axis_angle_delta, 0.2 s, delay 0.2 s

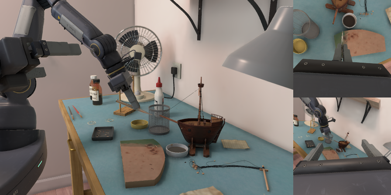R 311 -109 348, 55 83 -7, 77 -47 43, 110. L 447 238 158, 47 -5 -88, -6 -100 3, 4. Camera 497 -623 410, -1 97 -25, 100 1 0

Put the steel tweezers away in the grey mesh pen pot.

right position: 0.0 0.0 0.0
left position: 2.2 8.8 3.0; rotation: 0.01 0.97 0.24 15.4; gripper: 0.7
